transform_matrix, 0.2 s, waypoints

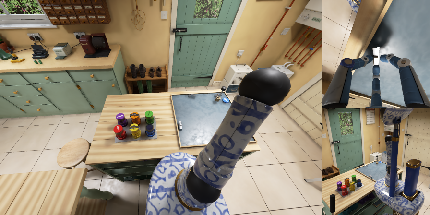R 322 -292 47, 0 -1 -100, 100 0 0, 21, tips 0 -18 146, 16 9 145, -16 9 145. Base. Head -4 50. Camera 17 145 743, 64 -5 -77, -8 -100 0
matrix: -0.003 1.000 -0.003 0.322 1.000 0.003 -0.008 -0.292 -0.008 -0.003 -1.000 0.047; gripper: 0.021; thumb: 0.000 -0.018 0.146; index: 0.016 0.009 0.145; middle: -0.016 0.009 0.145
base: 0.000 0.000 0.000
head: -0.077 0.871

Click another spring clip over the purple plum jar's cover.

matrix: -0.003 1.000 -0.003 0.322 1.000 0.003 -0.008 -0.292 -0.008 -0.003 -1.000 0.048; gripper: 0.016; thumb: 0.000 -0.015 0.147; index: 0.014 0.009 0.147; middle: -0.014 0.009 0.147
